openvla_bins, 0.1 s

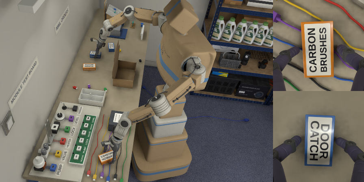R -344 -314 2279, -41 64 65, 5 -70 71, 65, tips 0 -41 146, 0 41 146. L -169 385 1596, -38 76 54, -45 -66 60, 70, tips 0 43 146, 0 -44 147. Base. Camera 1428, 8 -71 -70

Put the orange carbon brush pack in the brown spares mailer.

128 128 128 128 128 128 112 128 129 128 128 127 128 128 128 128 128 128 128 125 128 128 128 128 129 128 128 128 128
